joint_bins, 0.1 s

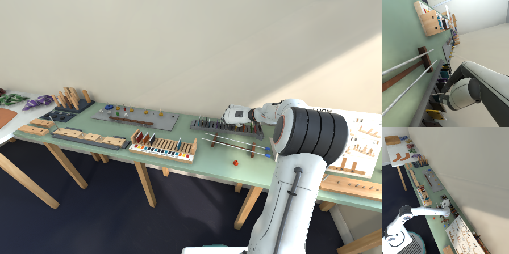R joints 22 29 92 -92 -62 42, 772 -87 72, 65 -3 -76, 19 97 13, 0, tips 21 54 177, 23 79 178, 9 62 106, -14 57 94, -30 56 84. Torso joints 364. Camera 28 155 643, 78 -1 -62, -1 -100 0

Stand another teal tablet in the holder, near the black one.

128 128 128 128 128 128 0 128 129 128 128 126 128 128 128 128 128 128 128 128 128 128 128
